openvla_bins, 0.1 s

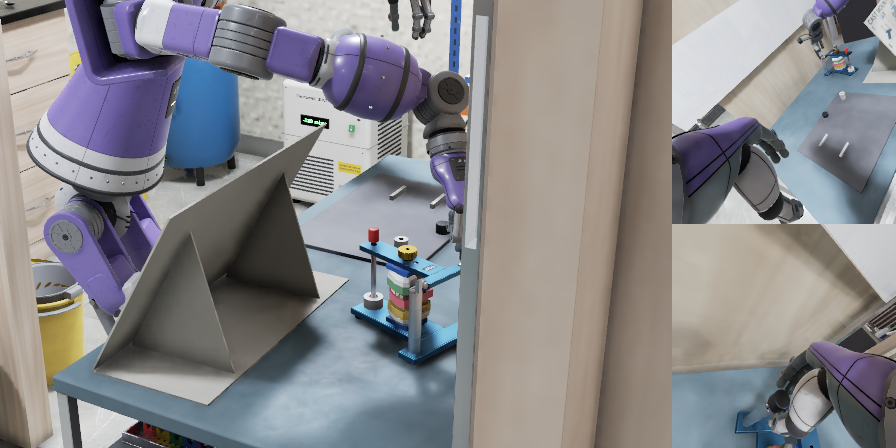R 189 38 1561, -4 92 39, 30 38 -88, 34, tips 14 22 124, 24 71 126, 7 71 125, -10 40 64. L 140 -387 2151, 0 92 40, -58 -32 74, 58, tips 14 -10 124, 23 -83 126, 6 -83 125, -10 -40 66. Base. Camera 798, 0 -92 -40

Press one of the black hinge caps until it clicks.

128 121 125 128 128 128 91 128 128 128 128 128 128 128 128 128 128 128 128 128 128 128 128 128 128 155 128 128 128 128 128 128 128 128 128 128 128 128 128 128 128
